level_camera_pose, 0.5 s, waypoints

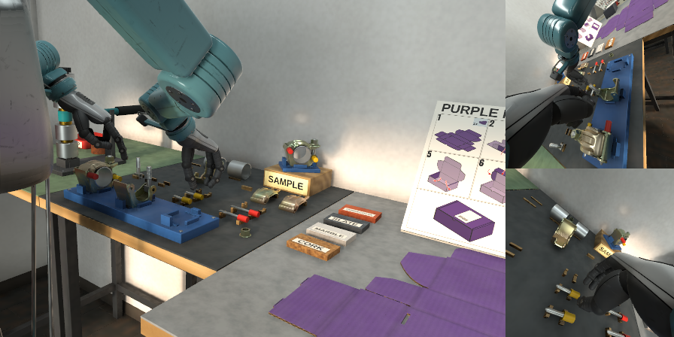R -104 287 941, 2 100 2, 76 -3 65, 24, tips 14 27 124, 21 67 125, 4 67 125. L -333 225 898, 0 100 1, -98 0 -19, 0, tips 33 -80 94, 29 -112 120, 5 -39 68. Base. Camera 335, 1 25 97, 100 -6 0
R474572485502600502576497565024t500500500i500500500m500500500 L417556475500600501402500481000t500500500i500500500m500500500 B500500500

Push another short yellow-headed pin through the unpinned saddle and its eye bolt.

R474579485502600503575497566025 Lt500502500i500501500m500499496
